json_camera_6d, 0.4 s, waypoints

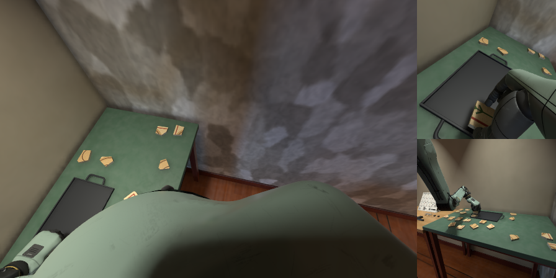R -581 407 688, -20 55 81, 23 -78 59, 30, tips 19 22 148, 19 88 150, 8 54 76, -13 51 68. Base. Camera 850, 0 -53 -85
{"arm": {"position": [-0.581, 0.407, 0.688], "rotation": [-0.954, -0.298, -0.029, 0.226, -0.779, 0.586], "gripper": 0.030, "thumb": [0.019, 0.022, 0.148], "index": [0.019, 0.088, 0.150], "middle": [0.008, 0.054, 0.076], "ring": [-0.013, 0.051, 0.068]}, "base": [0.000, 0.000, 0.000]}

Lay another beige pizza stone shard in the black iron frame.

{"arm": {"position": [-0.581, 0.407, 0.689], "rotation": [-0.950, -0.312, -0.020, 0.242, -0.775, 0.583], "gripper": 0.015, "thumb": [0.020, 0.032, 0.147], "index": [0.021, 0.078, 0.149], "middle": [0.008, 0.054, 0.076], "ring": [-0.013, 0.050, 0.068]}, "base": [0.000, 0.000, 0.000]}
